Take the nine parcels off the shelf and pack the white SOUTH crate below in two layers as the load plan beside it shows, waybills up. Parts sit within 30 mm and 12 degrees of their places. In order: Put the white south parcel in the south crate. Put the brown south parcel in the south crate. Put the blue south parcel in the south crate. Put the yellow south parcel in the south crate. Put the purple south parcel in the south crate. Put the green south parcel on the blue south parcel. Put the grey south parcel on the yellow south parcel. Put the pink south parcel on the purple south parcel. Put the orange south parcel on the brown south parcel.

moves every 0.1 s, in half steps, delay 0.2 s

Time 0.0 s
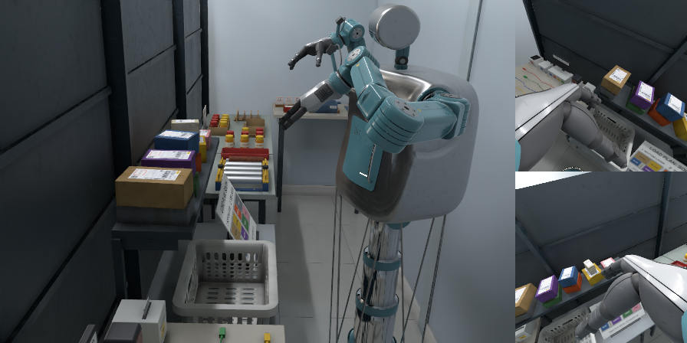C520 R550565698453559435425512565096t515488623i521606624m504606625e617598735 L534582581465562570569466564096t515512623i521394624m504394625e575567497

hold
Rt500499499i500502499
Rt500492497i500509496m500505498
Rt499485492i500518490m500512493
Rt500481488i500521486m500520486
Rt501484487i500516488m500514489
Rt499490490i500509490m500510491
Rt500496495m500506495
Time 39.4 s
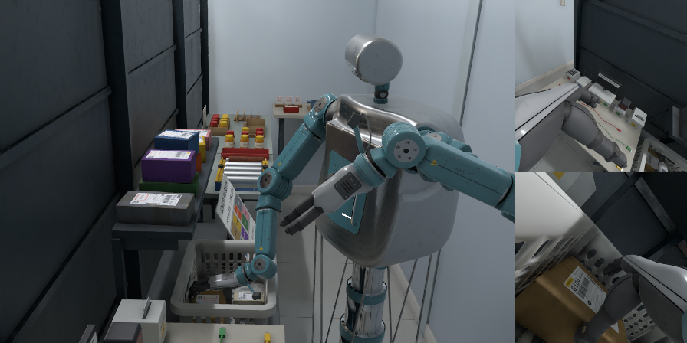C520 R469742588460591508408460501096t515479618i521614619m504615620e523656633 L528601467459562567563466570096t515512623i521394624m504394625e631592451

R506490500t501499499i500503499m500502499
R512472500i500502499
R512458500500500494500
R510454500500500484500
R506452500499500476500
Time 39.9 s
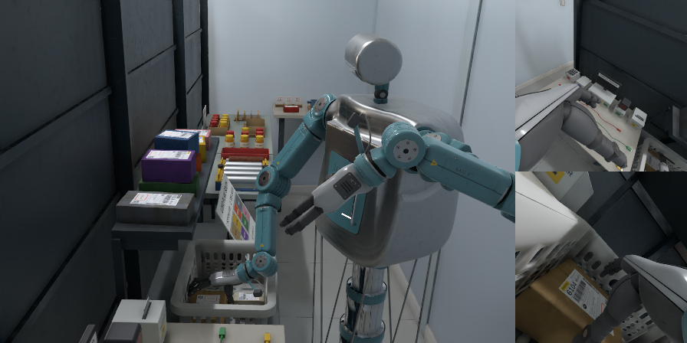C520 R472736587463593508407463501096t516475616i521617617m504618618e520654638 L528601467459562567563466570096t515512623i521394624m504394625e631592451

R504448500499500468500t499500500e461460541
R506450500499500464500e461456535
R504454500499500464500
R506450500501500470500t500503502i500497502m500497502
R508432502502498480500t500504502i500496502m500498501
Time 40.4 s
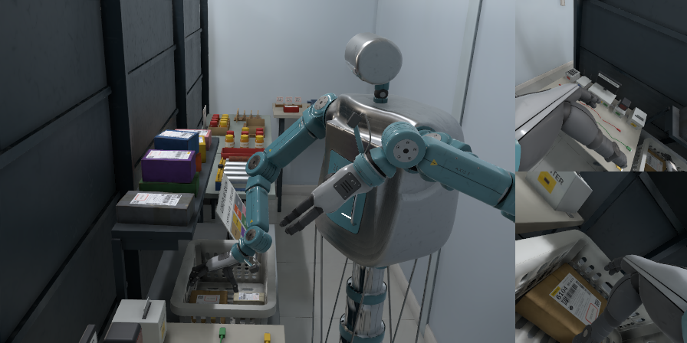C520 R474723587491599507400491501096t515476616i521617617m504618618e511645648 L528601467459562567563466570096t515512623i521394624m504394625e631592451

R516416506500492486500t500501500i500497501m500498501
R528406517500482486500t500502501i500498501e477450557
R539404525500474484500t500505502i500495502m500497501e482440566
R543406531500470482500t500501501i500501500m500499501e490438568
R541408533502466482500t500502500i500499500m500499500e496436566
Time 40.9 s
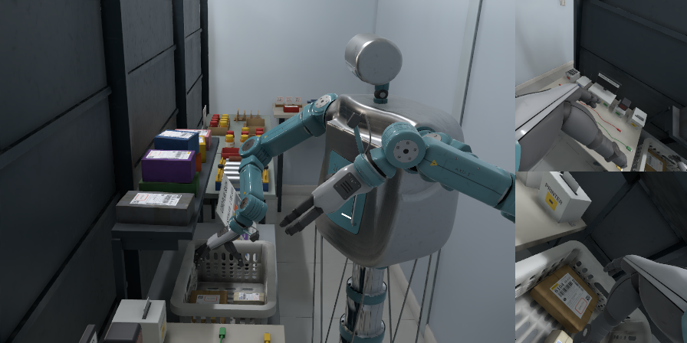C520 R482700591505600507401505487096t515481619i521611620m504614620e506633661 L528601467459562567563466570096t515512623i521394624m504394625e631592451

R539410533502466480500t500498499i500503499m500501500e500436564
R533406533500466480500e503430562
R525404537500466480500
R513400542500466482500
R499400548498466486500
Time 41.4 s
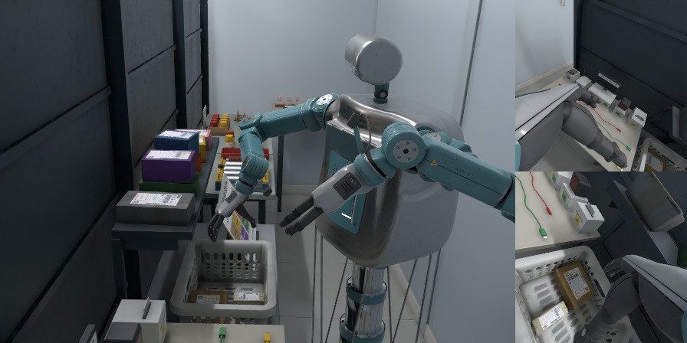C520 R491677600517598510411520460096t515479618i521615619m504615620e507615678 L528601467459562567563466570096t515512623i521394624m504394625e631592451

R487402552496468492500
R479404557496470496500
R475406559496472498500
R471408561494472502500
R469412563494474504500
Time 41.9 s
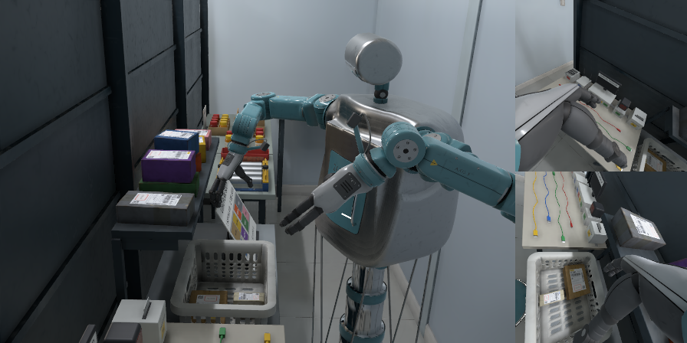C520 R487649615519597513429523433096t515479618i521615619m504615620e517600694 L528601467459562567563466570096t515512623i521394624m504394625e631592451

R470412565494476506500
R468414567494476508500
R464418569492476510500
R456426571492476512500
R444438571494476512500
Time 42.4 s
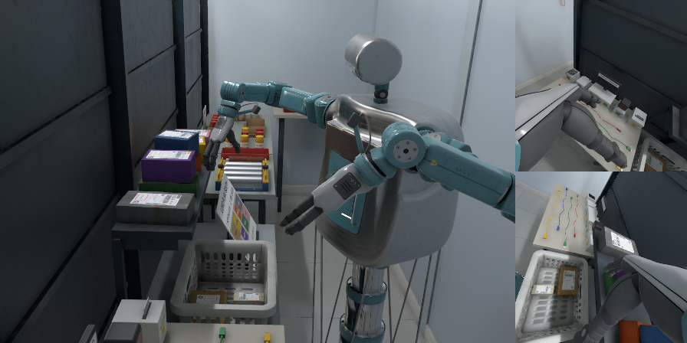C520 R478626633509599509444512418096t515479618i521615619m504615620e529593702 L528601467459562567563466570096t515512623i521394624m504394625e631592451

R432452570496476510500
R420466566496478510500
R409478564496480510500
R405488562498480510500
R409494556500482510500e443500461
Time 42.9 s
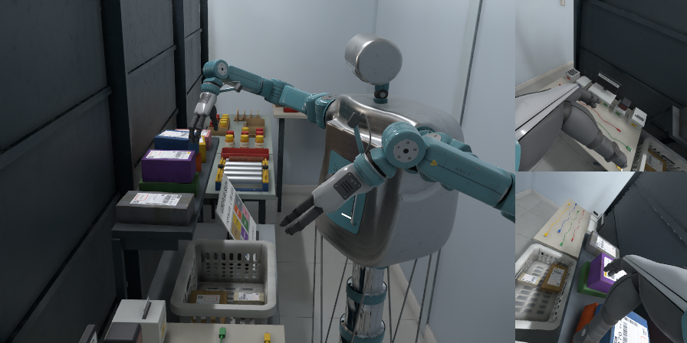C520 R457615651498600504462503408096t515479618i521615619m504615620e526592700 L528601467459562567563466570096t515512623i521394624m504394625e631592451

R419498548500484508500e445496459
R435500540500488506500e453492461
R453502529502492504500
R470500517502494504500
R486500506
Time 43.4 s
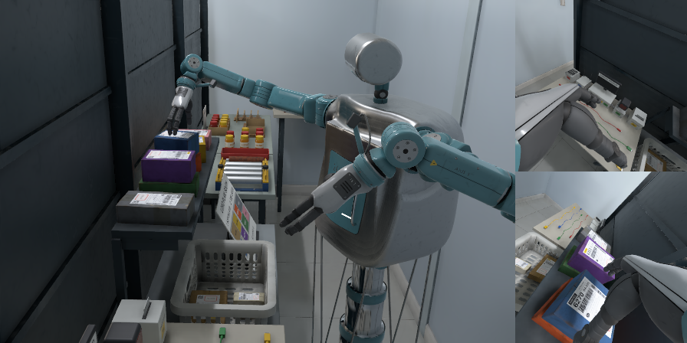C520 R440615661493600503473500404096t515479618i521615619m504615620e513591690 L528601467459563567563466570096t515512623i521394624m504394625e631592451

hold
hold
R498520500t500501501i500497502m500497502
R496538500i500497501m500499500
R496544502t500507502i500494502m500497500
